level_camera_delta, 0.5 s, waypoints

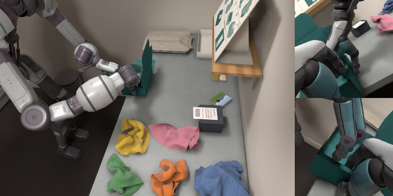R -131 897 937, 0 100 0, 22 0 97, 3, tips 23 48 152, 30 71 153, 6 72 154. L -220 850 971, 34 94 -7, -92 35 18, 62, tips 22 -17 153, 29 -99 154, 6 -99 154. Base. Camera 1728, -5 71 70, 100 7 0

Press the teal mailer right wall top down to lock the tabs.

R500504500500500500497t502527488i499483493m501488494 L500517500500500501499t500500500i500500500m500500500 B500500500
